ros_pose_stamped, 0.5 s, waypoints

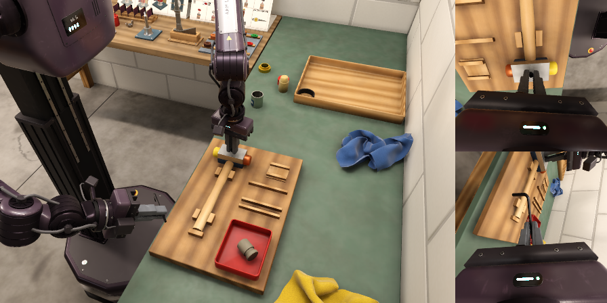R 396 -227 143, 60 63 -49, 35 35 87, 4. L 463 85 83, 0 1 -100, -99 15 0, 8. Base. Camera 715 -612 825, -25 65 -71, 94 35 -1
right_pose: {position: {x: 0.3956, y: -0.2272, z: 0.1426}, orientation: {x: 0.325, y: 0.801, z: 0.468, w: 0.187}}
right_gripper: {position: 0.0040}
left_pose: {position: {x: 0.4626, y: 0.0848, z: 0.0829}, orientation: {x: -0.652, y: 0.759, z: 0.004, w: 0.003}}
left_gripper: {position: 0.0084}
base: {forward: 0.0000, left: 0.0000, turn_left: 0.000}

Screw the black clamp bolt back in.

right_pose: {position: {x: 0.3956, y: -0.2273, z: 0.1428}, orientation: {x: 0.325, y: 0.800, z: 0.468, w: 0.187}}
right_gripper: {position: 0.0005}
left_pose: {position: {x: 0.4626, y: 0.0841, z: 0.0832}, orientation: {x: -0.242, y: 0.970, z: 0.001, w: 0.001}}
left_gripper: {position: 0.0234}
